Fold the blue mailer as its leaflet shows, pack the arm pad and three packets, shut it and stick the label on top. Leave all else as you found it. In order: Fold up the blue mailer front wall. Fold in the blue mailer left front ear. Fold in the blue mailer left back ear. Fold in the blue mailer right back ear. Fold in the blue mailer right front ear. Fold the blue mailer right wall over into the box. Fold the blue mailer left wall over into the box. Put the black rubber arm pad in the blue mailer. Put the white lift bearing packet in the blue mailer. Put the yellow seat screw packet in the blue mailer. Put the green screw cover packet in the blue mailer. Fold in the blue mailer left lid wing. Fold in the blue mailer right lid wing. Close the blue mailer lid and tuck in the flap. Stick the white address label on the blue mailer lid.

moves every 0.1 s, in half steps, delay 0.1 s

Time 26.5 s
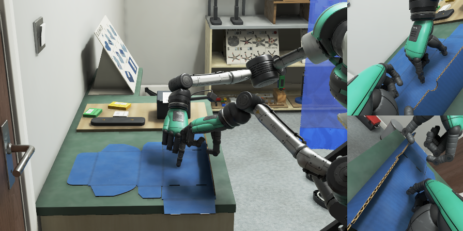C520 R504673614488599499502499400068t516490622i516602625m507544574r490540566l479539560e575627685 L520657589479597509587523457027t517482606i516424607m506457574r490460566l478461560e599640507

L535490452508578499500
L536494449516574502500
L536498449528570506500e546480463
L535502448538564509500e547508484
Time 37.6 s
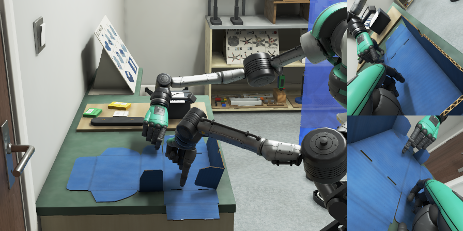C520 R487676632479596481505482402027t515517607i516576608m507543574r490540566l478539560e572625681 L507671579482598502501502400052t515499625i515407626m506457574r490460566l478461560e583625508

R502508489 L500524494
R502508489 L499530496
R500506485t503500499 L498534494
R499506481 L498534494t501498500
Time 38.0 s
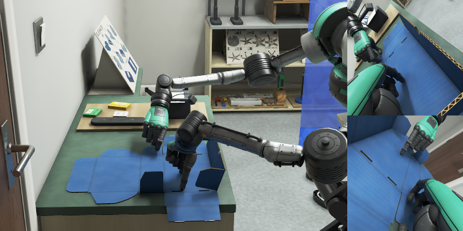C520 R487676631479596481505482402027t514517606i516576608m507543574r490540566l478539560e572625681 L507672579482598500501500400054t514501624i515407626m506457574r490460566l478461560e583625509

Rt504501499 Lt501492501i501505501
Rt504502499 Lt501483501i501514501m500500497r500500497l501500498
L499534492t502475500i502521500
Rt504503499 Lt502476500i502520500m500500497r500500497l501500497
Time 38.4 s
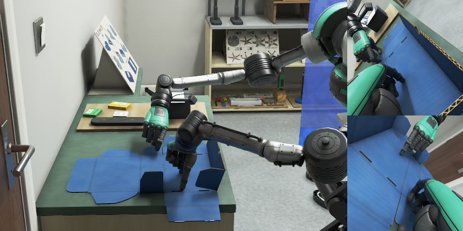C520 R487676631479596482505482402029t515516607i516576608m507543574r490540566l478539560e572625681 L507672579481598500501500400054t514501624i515408626m506457573r490460564l479461559e583626509

R499502487t505503498 L498536494i502519500m500500497r500500497l501500497
R496492491497494499500t505504498 L499540496t501483501i501512500m500500497r500500497
R496482489 L500542496t501488501i501507500m500500497r500500497l500500498
R495474487499496498500 Lt501491501i501503500m500500497r500500497l500500498
